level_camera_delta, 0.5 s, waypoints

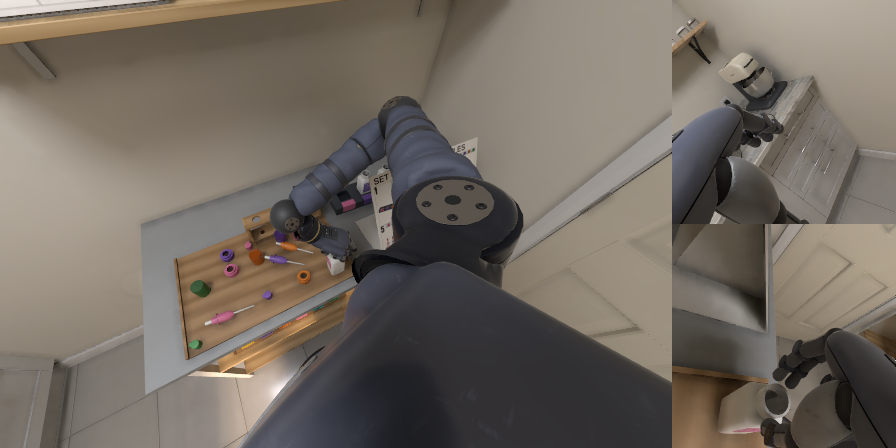R 0 579 307, 0 100 0, 100 0 5, 37, tips 15 21 124, 24 73 125, 6 73 125, -10 40 66, -21 39 60. L -553 318 -188, -33 94 10, 90 34 -26, 96, tips 15 12 123, 21 -106 124, 4 -106 125, -13 -107 122, -28 -104 102. Base. Head -54 55. Camera 703, 0 82 57, 100 0 0

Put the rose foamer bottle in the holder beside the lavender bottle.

R500509500500501501474t502519495i499485497m499486497r500500498l500500498 L500500500 B500500500 E500500
